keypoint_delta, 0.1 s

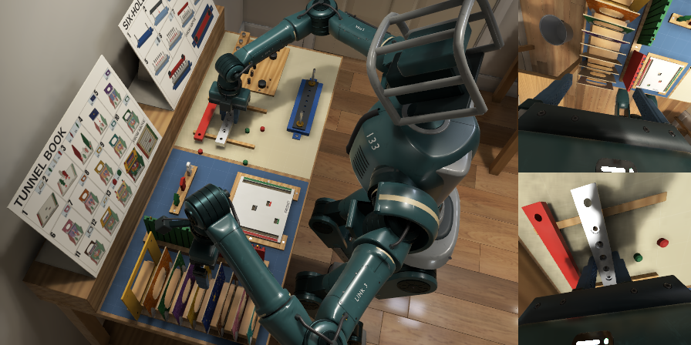R -39 1242 990, 0 100 -2, 96 0 -27, 28. L -54 984 426, 1 100 0, 26 0 97, 110. Base. Camera 2067, 3 84 54, 100 -4 0

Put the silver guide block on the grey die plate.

R499473499526500494475500508 L500500500 B500500500
